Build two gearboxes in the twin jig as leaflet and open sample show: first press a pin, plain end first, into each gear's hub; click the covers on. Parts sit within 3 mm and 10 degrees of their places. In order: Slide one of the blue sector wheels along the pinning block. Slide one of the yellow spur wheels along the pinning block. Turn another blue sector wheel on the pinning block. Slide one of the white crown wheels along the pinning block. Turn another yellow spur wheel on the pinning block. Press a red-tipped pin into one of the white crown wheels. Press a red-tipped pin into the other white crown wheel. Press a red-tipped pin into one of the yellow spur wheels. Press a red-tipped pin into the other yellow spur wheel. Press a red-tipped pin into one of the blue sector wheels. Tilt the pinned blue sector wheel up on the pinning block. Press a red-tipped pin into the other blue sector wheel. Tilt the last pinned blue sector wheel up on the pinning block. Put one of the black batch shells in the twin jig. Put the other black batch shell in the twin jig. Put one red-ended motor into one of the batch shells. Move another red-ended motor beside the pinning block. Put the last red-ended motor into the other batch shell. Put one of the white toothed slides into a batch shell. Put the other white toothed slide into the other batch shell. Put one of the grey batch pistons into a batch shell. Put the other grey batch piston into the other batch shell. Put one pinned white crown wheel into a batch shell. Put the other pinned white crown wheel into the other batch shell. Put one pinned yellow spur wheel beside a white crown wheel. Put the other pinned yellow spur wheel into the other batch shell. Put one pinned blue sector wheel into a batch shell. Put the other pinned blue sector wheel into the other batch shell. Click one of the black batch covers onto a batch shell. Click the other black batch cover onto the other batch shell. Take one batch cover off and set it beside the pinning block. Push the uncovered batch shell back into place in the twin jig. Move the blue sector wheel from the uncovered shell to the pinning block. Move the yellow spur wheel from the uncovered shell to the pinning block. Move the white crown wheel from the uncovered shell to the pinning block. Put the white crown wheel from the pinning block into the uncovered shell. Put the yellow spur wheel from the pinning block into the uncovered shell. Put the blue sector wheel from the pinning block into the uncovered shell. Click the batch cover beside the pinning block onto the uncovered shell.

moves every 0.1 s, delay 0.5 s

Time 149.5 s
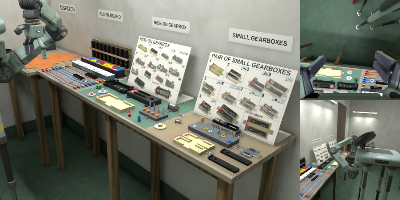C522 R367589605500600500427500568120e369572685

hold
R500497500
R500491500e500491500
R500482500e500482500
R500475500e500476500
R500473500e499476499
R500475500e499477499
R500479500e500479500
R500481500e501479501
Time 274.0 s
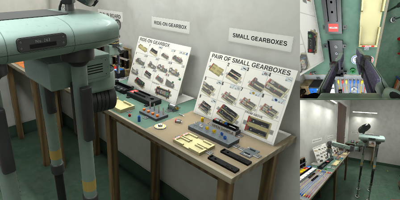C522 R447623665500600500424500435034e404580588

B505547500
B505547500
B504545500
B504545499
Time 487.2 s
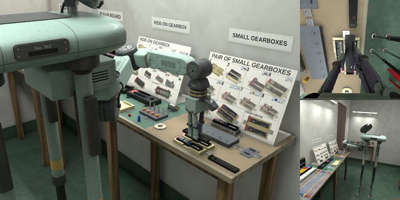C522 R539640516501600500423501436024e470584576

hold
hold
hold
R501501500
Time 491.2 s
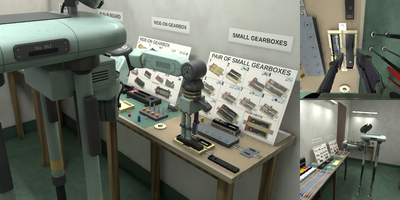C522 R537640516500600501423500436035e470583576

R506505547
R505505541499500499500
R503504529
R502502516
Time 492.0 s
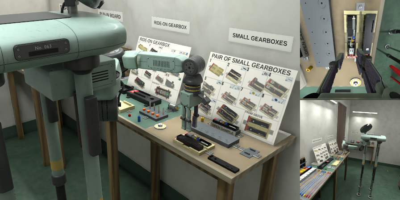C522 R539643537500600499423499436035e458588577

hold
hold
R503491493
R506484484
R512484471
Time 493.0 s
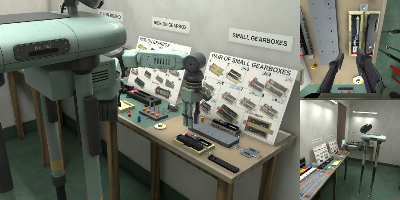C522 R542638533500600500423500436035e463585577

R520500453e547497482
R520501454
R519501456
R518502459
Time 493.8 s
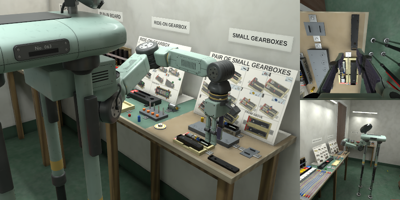C522 R559637494500600500424500435035e502578564

hold
R500500500
R500502500
R501508499
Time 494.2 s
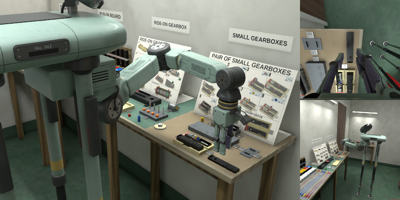C522 R563640486500600500424500435035e509579559

R501516499
R501521499
R501521500
R501517500
R500512500
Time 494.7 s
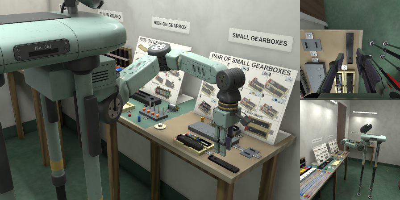C522 R563641486500600500424500435035e510579559

R500509500
R500507500
hold
hold
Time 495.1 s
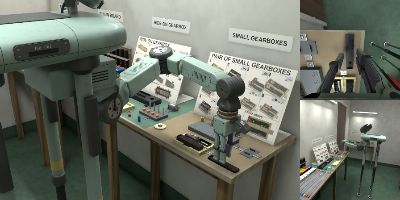C522 R563649486500600500424500435035e511583559

hold
R500500500500501500480
hold
hold
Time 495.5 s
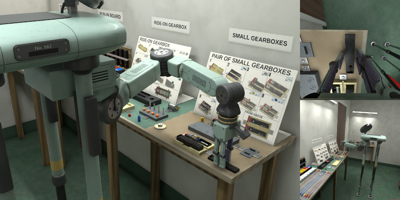C522 R563653486500600500424500435035e511585560

hold
hold
hold
hold
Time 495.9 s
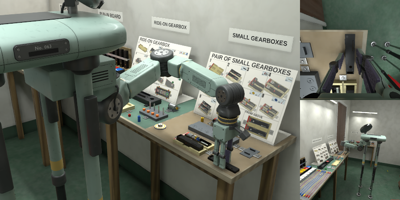C522 R563653486500600500423500436029e511585560

hold
hold
hold
R499488501
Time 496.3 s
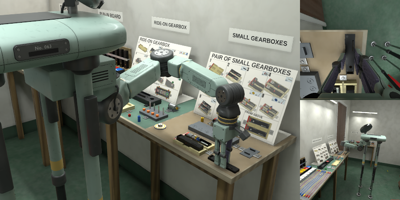C522 R563653486500600500423500436024e511585560

R498476504
R493469516
R487470530
R481480541
R478491546
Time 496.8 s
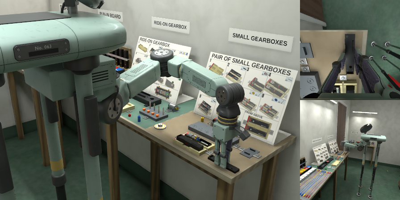C522 R563651486500600500423500436024e511584560

R478498549e453507522
R478500549501499501500e453509519
R479502547
R481505542
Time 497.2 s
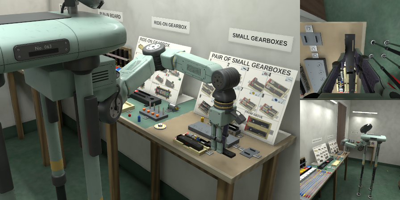C522 R558640497501600500423500436024e499579566

R487511528
R494515513
R499511503
R500505500500500500500
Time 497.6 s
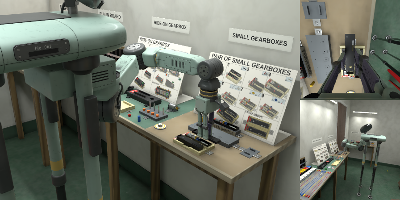C522 R549639517500600500424500435024e479582574

hold
hold
hold
hold
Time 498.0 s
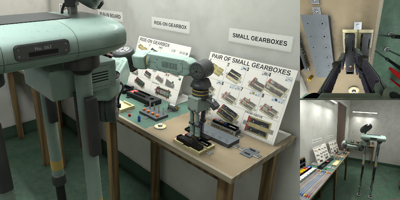C522 R546644524500600500424500435024e472585576

hold
R501502500
R501504500501500501500
R501506500
R500506500
R500505500
R500504500
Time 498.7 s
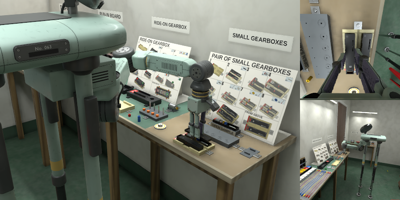C522 R546645524500600500424500435024e472586576

hold
hold
R500501500500500500510
R500501500500500500508
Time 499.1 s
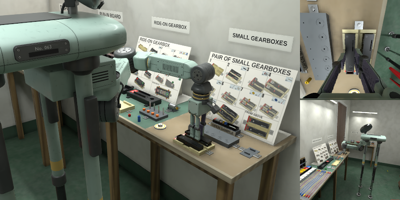C522 R546647524499600501424500435024e473586576

hold
hold
R499499501
R499495501
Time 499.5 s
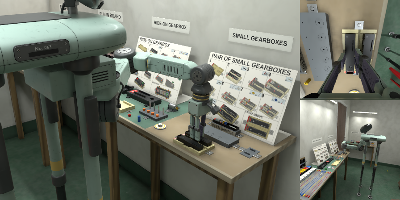C522 R546647524499600501424500435024e473587576

R499492501499500499467
R500493501
hold
R500501500
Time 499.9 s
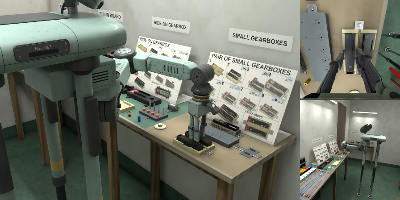C522 R546647524499600501424500435033e472587576

R500503500
R500505500
R500505500
hold
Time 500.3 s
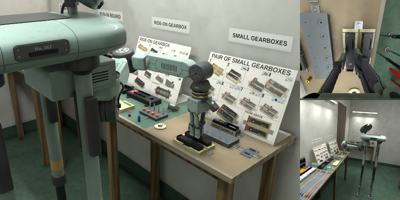C522 R546645525500600500424500435014e471586576

hold
R500503500
R500505500
hold
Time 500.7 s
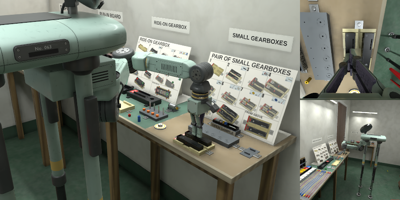C522 R546647525500600500424500435000e471587576

hold
R500506500
R500508500
hold
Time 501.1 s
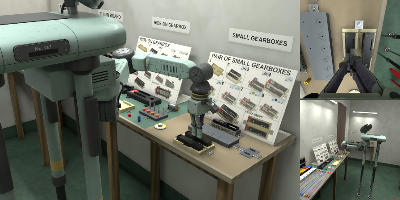C522 R546647525500600500424500435000e471587576

hold
R500510500
R500512500
hold
R500511500
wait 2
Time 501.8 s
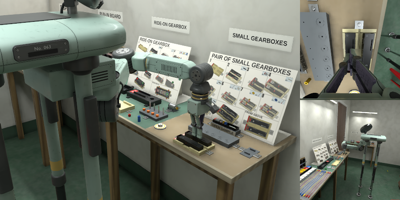C522 R546647525501600500424500435000e471587576

R500505500
R500498500500500501514
R500492500
R500487500
R499490500
R500497500
hold
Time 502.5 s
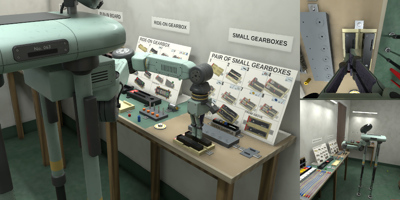C522 R546647525500600500424500435000e471587576

hold
hold
hold
R497493502500493500530
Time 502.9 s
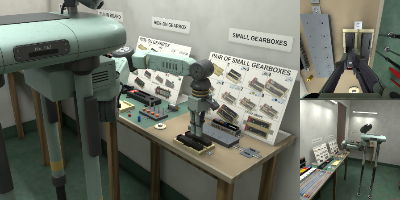C522 R545643525500600500424500435020e471585576

R494487503500483500500
R489490506500468500500
R485497508500456500500
R482502509500449500500
R482503509500448500500
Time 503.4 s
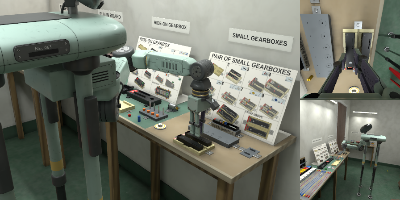C522 R545642525500600500426500432020e471584576

R483503510500447500500e476488497
R483503509500448500500
R482504509500446500500
R482504509500447500500e476490495
